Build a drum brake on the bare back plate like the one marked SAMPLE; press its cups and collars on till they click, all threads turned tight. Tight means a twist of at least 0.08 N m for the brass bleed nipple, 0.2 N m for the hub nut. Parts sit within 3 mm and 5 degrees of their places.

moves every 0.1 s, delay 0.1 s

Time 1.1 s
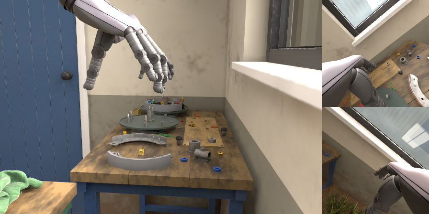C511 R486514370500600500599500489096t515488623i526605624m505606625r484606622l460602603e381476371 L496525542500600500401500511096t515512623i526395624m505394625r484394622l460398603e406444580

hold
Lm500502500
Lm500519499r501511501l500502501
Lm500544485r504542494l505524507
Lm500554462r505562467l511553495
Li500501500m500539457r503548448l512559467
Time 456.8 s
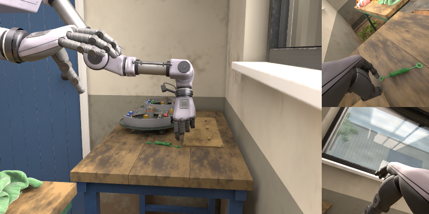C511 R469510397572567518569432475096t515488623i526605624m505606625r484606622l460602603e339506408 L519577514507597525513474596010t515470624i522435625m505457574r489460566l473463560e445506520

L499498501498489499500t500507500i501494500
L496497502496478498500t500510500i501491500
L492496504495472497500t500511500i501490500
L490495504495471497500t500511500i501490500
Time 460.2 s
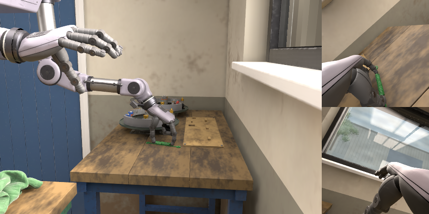C511 R469510397572567518569432475096t515488623i526605624m505606625r484606622l460602603e339506408 L504584518500600500404500528040t515492624i524417625m505457574r489460566l473463560e402520522

Li500505500
Li499505500
Lt500501500i499505500
hold
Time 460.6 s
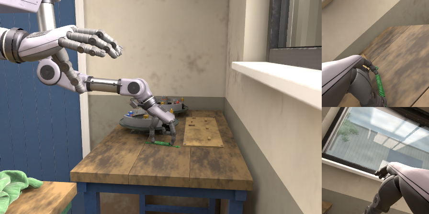C511 R469510397572567518569432475096t515488623i526605624m505606625r484606622l460602603e339506408 L504584518500600500404500528041t515495624i523420625m505457574r489460566l473463560e402520522

Li499505500
Lt501500500
Li500504500
Li499504500
Lt500499500
Li500504500
Li499505500
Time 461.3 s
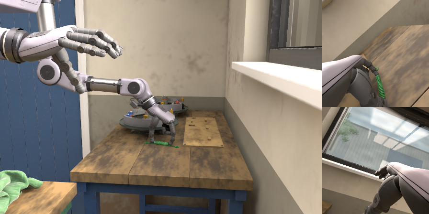C511 R469510397572567518569432475096t515488623i526605624m505606625r484606622l460602603e339506408 L504584518500600500404500528042t515498624i523425625m505457574r489460566l473463560e402520522

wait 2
Lt501495501
Lt500488501i499509498m500500498r500500498l500500498
Lt501481500i499515496m500500497r500500497
L499500500t501480500i498517496m500500497r500500497l500500497
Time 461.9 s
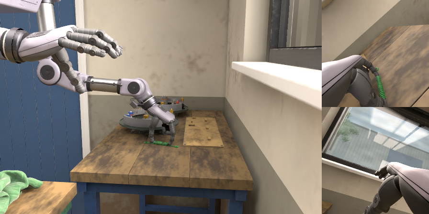C511 R469510397572567518569432475096t515488623i526605624m505606625r484606622l460602603e339506408 L504584518500600500404500528041t515498624i523427626m505457573r489460566l473463559e402520522

L498486501500501501500m500500497r500500497
L498470503500504500500t503481499m500500497r500500497l500500498
L494455513500513500500m500500497r500500497l500500498
L487449524500523500500m500500497r500500497l500500498
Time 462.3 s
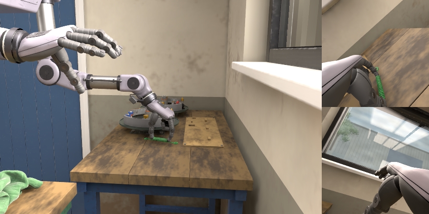C511 R469510397572567518569432475096t515488623i526605624m505606625r484606622l460602603e339506408 L503578518500600500405500530039t513496625i523427626m505456569r489460562l473463556e401520523

L479453539500530500500
L472464549500532500500t503482500m500500497r500499497l500499498
L467478556500531501500
L466488558500529501500
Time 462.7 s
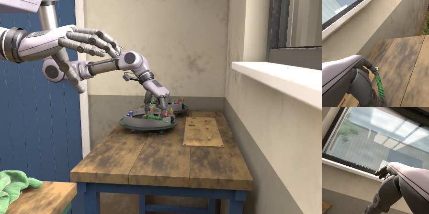C511 R469510397572567519569432476096t515488623i526605624m505606625r484606622l460602603e339506407 L494559535501600502425500566039t514496624i523427626m505456565r488459558l473462553e396513561

L465496560499529501500m500499498r500499499l500499498
L465502560499529501500
L467507558499530501500
L471511552499531501500
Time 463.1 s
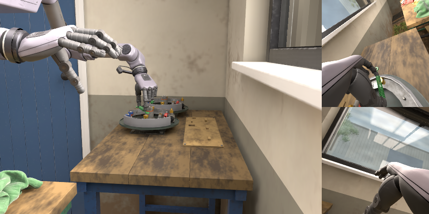C511 R469510398572567519569432475096t515488623i526605624m505606625r484606622l460602603e339506407 L480558559501600502459499591040t514496624i523427626m505455563r488458556l472461551e395487594

L479514541499529501500
L485515527500525500500
L493511512500516500500
L497505504
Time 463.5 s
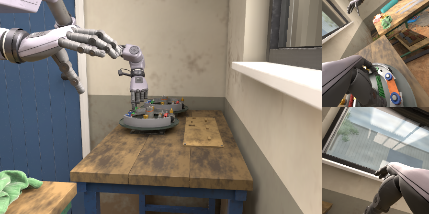C511 R469510397572567518569432475096t515488623i526605624m505606625r484606622l460602603e339506408 L472564573501600501496499600040t514496624i523427626m505455563r488458556l472461551e399485595

hold
hold
L500500500501499501500
L501500498502498504500
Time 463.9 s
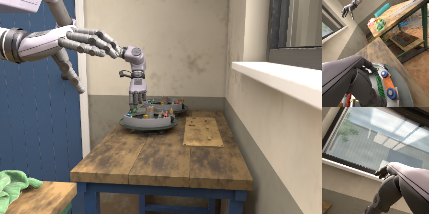C511 R469510397572567518569432475096t515488623i526605624m505606625r484606622l460602603e339506408 L471564574501600501499499600040t514496624i523427626m505455563r488458556l472461551e400486594

L502501496503498507500
L502503495503499506500
L502504496502499504500
L500500500500500500500
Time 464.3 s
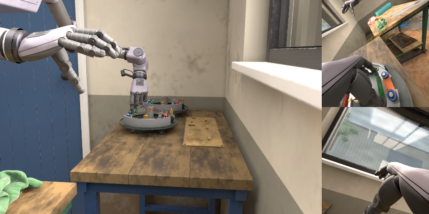C511 R469510397572567518569432475096t515488623i526605624m505606625r484606622l460602603e339506408 L472565572493600504497496600040t514496624i523427625m505455563r488458556l472461551e402491590

L499499501500500500500
hold
hold
hold
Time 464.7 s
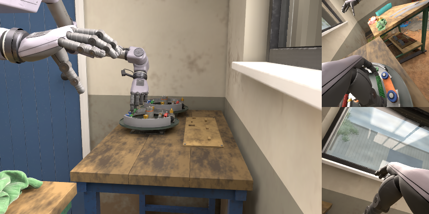C511 R469510397572567518569432475096t515488623i526605624m505606625r484606622l460602603e339506408 L472565572493600504496496600040t514496625i523427626m505455563r488458556l472461551e402490591

hold
L500500500501500500500
L500499500
L500498500
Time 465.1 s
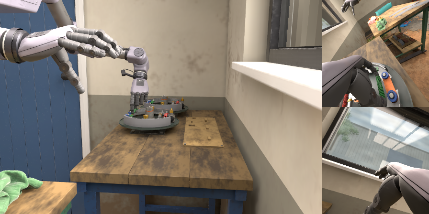C511 R469510397572567518569432475096t515488623i526605624m505606625r484606622l460602603e339506408 L472565572493600505496495600040t514496625i523427626m505455563r488458556l472461551e401490591

L500498499501500500500
L500499498
hold
hold
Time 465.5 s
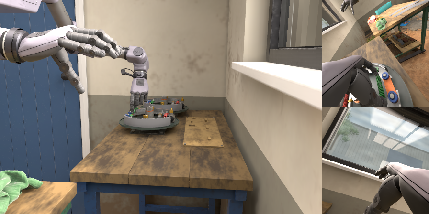C511 R469510397572567518569432475096t515488623i526605624m505606625r484606622l460602603e339506408 L472564572493600506496494600040t514496625i523427626m505455563r488458556l472461551e401490591

hold
L500501500
L500503500500500499500
L500504500
L500504500
L500504500
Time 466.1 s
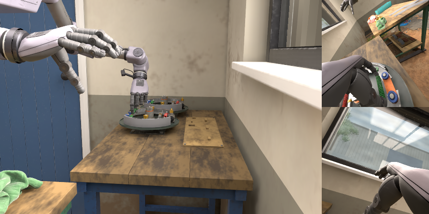C511 R469510397572567518569432475096t515488623i526605624m505606625r484606622l460602603e339506408 L472565572493600506496494600040t514496625i523427626m505455563r488458556l472461551e401491590

L500505500
L500505500
L500505500
hold
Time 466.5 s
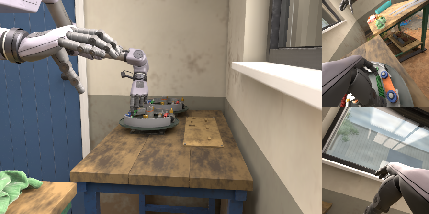C511 R469510397572567518569432475096t515488623i526605624m505606625r484606622l460602603e339506408 L472567572494600506496494600040t514496624i523427626m505455563r488458556l472461551e401493589

hold
hold
L499501500t502491500i499509498
Lt499500500i500501500
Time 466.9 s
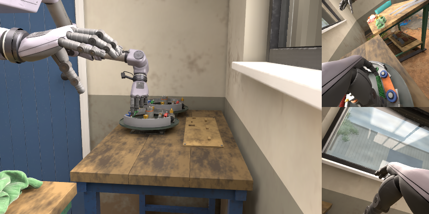C511 R469510397572567518569432475096t515488623i526605624m505606625r484606622l460602603e339506408 L472568572494600506496494600040t514496624i523427626m505455563r488458556l472461551e401493588

Lt500501500i500499500
L500500500
Lt501500500i500499500
Lt500501500i500499500
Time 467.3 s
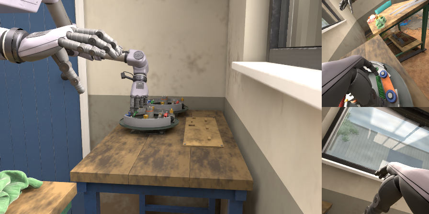C511 R469510397572567518569432475096t515488623i526605624m505606625r484606622l460602603e339506408 L472568572494600506496494600043t514498624i523425626m505455563r488458556l472461551e401493588

Lt500504500i500495500m500500501
Lt501505500i501490500m500501505r500501505l500501504
Lt501503500i501488500m500500506r500502506
Lt501500500m500500506r500502506l500501505
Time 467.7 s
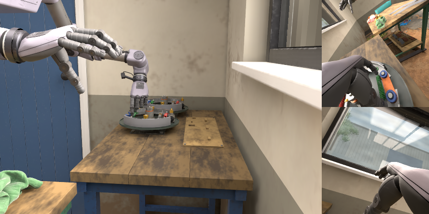C511 R469510397572567518569432475096t515488623i526605624m505606625r484606622l460602603e339506408 L472568572494600506496494600052t514503624i524415626m505456567r489459560l473462554e401493588

Lt500498500m500500506r500501505l500501505
Lt500497500m500501505
L501493500t500497500
L503482500t500497500r500500501
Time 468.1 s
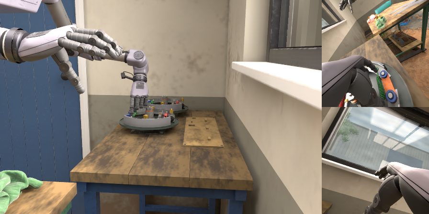C511 R469510397572567518569432475096t515488623i526605624m505606625r484606622l460602603e339506408 L472567572494600506496494600051t515500624i524412626m505457574r489460565l473463559e401492589

L513472499499498499500t500497500
L527468496498497498500
L540465493498497498500t500498500
L545467492498497498500t500498500
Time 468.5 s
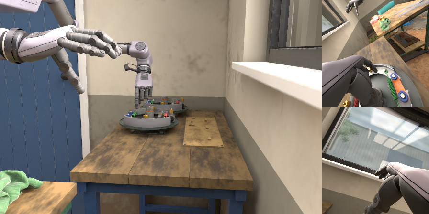C511 R469510397572567518569432475096t515488623i526605624m505606625r484606622l460602603e339506408 L481555570495600504493496600048t515497624i524412626m505457574r489460566l473463559e407489592

L547469491499496498500
L548472492499497498500
L546477492498497498500
L543484492498496498500
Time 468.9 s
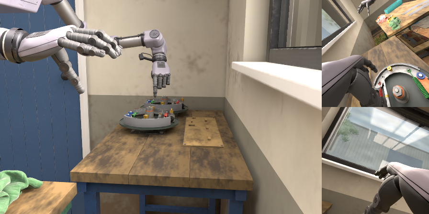C511 R469510397572567518569432475096t515488623i526605624m505606625r484606622l460602603e339506408 L501543567498600501488499599047t515496624i524412626m505457574r489460566l473463559e423493583

L530492494499496498500
L514498497
hold
hold
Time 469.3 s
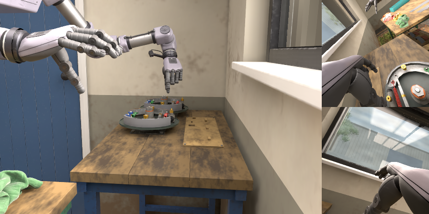C511 R469510397572567518569432475096t515488623i526605624m505606625r484606622l460602603e339506408 L509541565500600500485500599047t515496624i524412626m505457574r489460566l473463559e430494578

hold
hold
hold
hold
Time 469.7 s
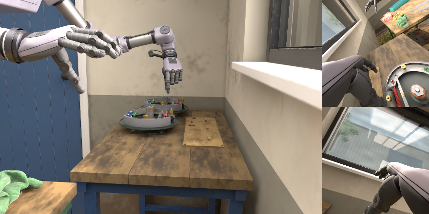C511 R469510397572567518569432475096t515488623i526605624m505606625r484606622l460602603e339506408 L509541565500600500485500599047t515496624i524412626m505457574r489460566l473463559e430494578

hold
hold
hold
hold
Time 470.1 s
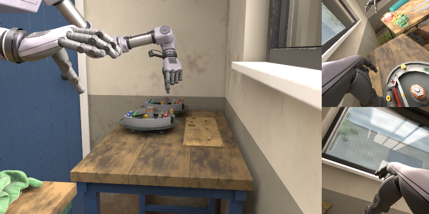C511 R469510397572567518569432475096t515488623i526605624m505606625r484606622l460602603e339506408 L509541565500600500485500599047t515496624i524412626m505457574r489460566l473463559e430494578

done
